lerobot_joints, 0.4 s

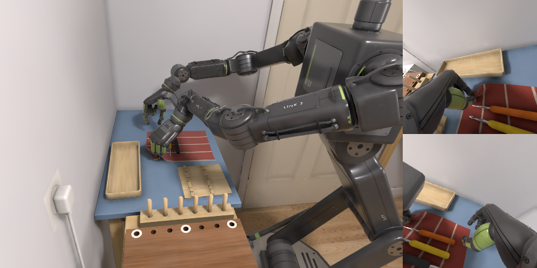R joints 48 48 -54 79 67 -46 21, 590 -268 58, -3 29 -96, 99 10 0, 17, tips 15 24 124, 15 69 125, 7 43 74, -10 40 66, -21 39 60. L joints 61 -15 -85 51 22 -88 117, 546 -102 23, 12 -11 -99, -72 -69 -1, 0, tips 15 -38 125, 16 -52 126, 6 -43 71, -10 -40 62, -21 -40 56. Torso joints 433. Base. Camera 423 676 565, -3 -86 -50, -100 -1 7
{"right_j1.pos": 47.8, "right_j2.pos": 48.0, "right_j3.pos": -54.3, "right_j4.pos": 78.9, "right_j5.pos": 67.0, "right_j6.pos": -46.2, "right_j7.pos": 21.1, "right_grip.pos": 18, "right_thumb_x.pos": 14.9, "right_thumb_y.pos": 24.4, "right_thumb_z.pos": 124.3, "right_index_x.pos": 15.4, "right_index_y.pos": 69.1, "right_index_z.pos": 125.5, "right_middle_x.pos": 6.5, "right_middle_y.pos": 43.5, "right_middle_z.pos": 74.0, "right_ring_x.pos": -9.7, "right_ring_y.pos": 40.2, "right_ring_z.pos": 66.0, "right_little_x.pos": -21.3, "right_little_y.pos": 39.0, "right_little_z.pos": 59.7, "left_j1.pos": 60.7, "left_j2.pos": -14.8, "left_j3.pos": -85.0, "left_j4.pos": 50.9, "left_j5.pos": 21.9, "left_j6.pos": -88.4, "left_j7.pos": 116.9, "left_grip.pos": 0, "left_thumb_x.pos": 14.9, "left_thumb_y.pos": -38.4, "left_thumb_z.pos": 125.4, "left_index_x.pos": 16.5, "left_index_y.pos": -52.1, "left_index_z.pos": 125.7, "left_middle_x.pos": 6.5, "left_middle_y.pos": -43.3, "left_middle_z.pos": 70.5, "left_ring_x.pos": -9.8, "left_ring_y.pos": -40.4, "left_ring_z.pos": 62.3, "left_little_x.pos": -20.9, "left_little_y.pos": -39.7, "left_little_z.pos": 56.2, "t1.pos": 433.4, "forward.pos": 0.0, "left.pos": 0.0, "turn_left.pos": 0.0}

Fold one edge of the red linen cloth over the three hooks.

{"right_j1.pos": 47.8, "right_j2.pos": 48.1, "right_j3.pos": -54.3, "right_j4.pos": 78.8, "right_j5.pos": 67.1, "right_j6.pos": -46.2, "right_j7.pos": 21.0, "right_grip.pos": 18, "right_thumb_x.pos": 14.9, "right_thumb_y.pos": 24.9, "right_thumb_z.pos": 124.3, "right_index_x.pos": 15.0, "right_index_y.pos": 68.7, "right_index_z.pos": 125.3, "right_middle_x.pos": 6.2, "right_middle_y.pos": 43.7, "right_middle_z.pos": 73.7, "right_ring_x.pos": -9.7, "right_ring_y.pos": 40.2, "right_ring_z.pos": 66.1, "right_little_x.pos": -20.8, "right_little_y.pos": 39.4, "right_little_z.pos": 59.4, "left_j1.pos": 57.9, "left_j2.pos": -7.3, "left_j3.pos": -87.2, "left_j4.pos": 65.9, "left_j5.pos": 14.0, "left_j6.pos": -88.0, "left_j7.pos": 134.1, "left_grip.pos": 0, "left_thumb_x.pos": 16.1, "left_thumb_y.pos": -54.6, "left_thumb_z.pos": 120.1, "left_index_x.pos": 18.5, "left_index_y.pos": -38.7, "left_index_z.pos": 121.2, "left_middle_x.pos": 6.5, "left_middle_y.pos": -43.3, "left_middle_z.pos": 65.5, "left_ring_x.pos": -9.8, "left_ring_y.pos": -40.8, "left_ring_z.pos": 58.0, "left_little_x.pos": -21.1, "left_little_y.pos": -40.3, "left_little_z.pos": 53.0, "t1.pos": 433.3, "forward.pos": 0.0, "left.pos": -0.1, "turn_left.pos": 0.0}
